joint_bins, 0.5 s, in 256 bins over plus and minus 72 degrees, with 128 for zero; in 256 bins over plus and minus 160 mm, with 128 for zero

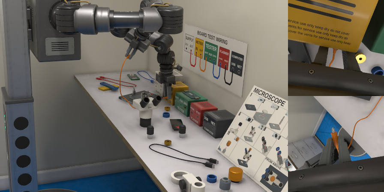R joints 91 28 -86 119 -61 15 139, 403 -26 291, -21 52 -83, 68 -53 -51, 11. L joints 78 -16 -121 27 -62 14 139, 644 19 53, 11 0 -99, -3 -100 0, 29. Torso joints 775. Base. Camera -282 -1813 716, 38 87 -31, 92 -39 3

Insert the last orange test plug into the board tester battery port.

128 126 127 125 126 127 129 1 136 142 145 162 120 110 139 66 128 128 128 128
